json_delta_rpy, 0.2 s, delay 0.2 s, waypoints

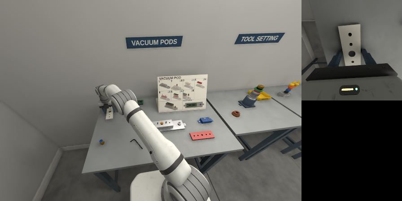R 667 395 14, 0 0 -100, 7 -100 0, 66. Base. Camera 7 138 691, 74 -11 -67, -15 -99 0

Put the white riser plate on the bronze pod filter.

{"arm": {"rotation": {"roll": 0.0, "pitch": 0.0, "yaw": -0.1}, "grip": 0.40}}
